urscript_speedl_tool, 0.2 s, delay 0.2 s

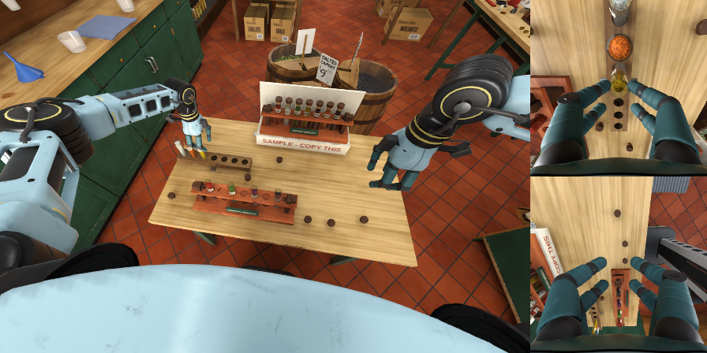R 270 377 223, 0 100 0, -17 0 -98, 30, tips 19 -23 131, 19 23 131, -19 23 131, -19 -23 131. L -245 565 482, 0 100 0, 16 0 99, 20, tips 19 19 131, 19 -17 132, -19 -26 131, -19 26 131. Base. Head 9 59. Camera 689, 0 86 51, 100 0 0

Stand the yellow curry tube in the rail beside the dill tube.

speedl(in_tool([0.000, 0.000, 0.000, 0.00, 0.00, 0.00]), a=5) # right
rq_move(187) # right
set_thumb([0.000, 0.000, 0.000]) # right
set_index([0.000, 0.000, 0.000]) # right
set_middle([0.000, 0.000, 0.000]) # right
set_ring([0.000, 0.000, 0.000]) # right
speedl(in_tool([-0.031, -0.023, -0.198, 0.00, 0.00, 0.00]), a=5) # left
rq_move(243) # left
set_thumb([0.000, 0.000, 0.000]) # left
set_index([0.000, 0.000, 0.000]) # left
set_middle([0.000, 0.000, 0.000]) # left
set_ring([0.000, 0.000, 0.000]) # left
set_base([0.000, 0.000, 0.00])
set_head([0.00, 0.00])
